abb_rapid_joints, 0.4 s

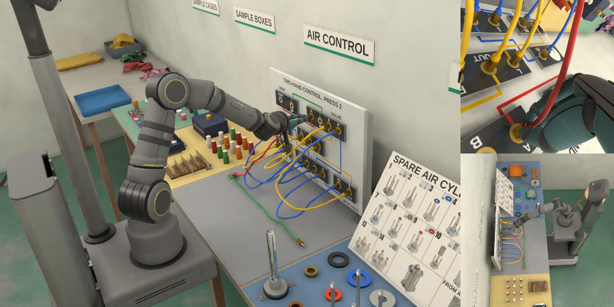R joints -36 27 -29 108 -45 -39 -59, 627 166 275, 100 -3 -9, 0 94 -34, 3, tips 14 30 104, 18 47 105, 3 43 102. Torso joints 580. Base. Camera -88 -922 881, 34 81 -48, 89 -44 -12
MoveAbsJ [-35.8,27.0,-28.7,108.1,-44.9,-39.4,-59.0], vmax, fine, tool0;
g_MoveTo 2.6;
Set_thumb [13.7,30.0,104.0];
Set_index [17.9,47.0,105.0];
Set_middle [3.1,43.4,101.9];
Set_torso [580.2];
Set_base [0.0,0.0,0.0];

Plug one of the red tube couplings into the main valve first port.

MoveAbsJ [-37.1,24.3,-29.0,111.9,-43.5,-39.3,-61.4], vmax, fine, tool0;
g_MoveTo 24.4;
Set_thumb [12.6,20.5,104.5];
Set_index [18.0,57.1,104.8];
Set_middle [3.6,57.7,105.2];
Set_base [-0.1,0.0,0.0];
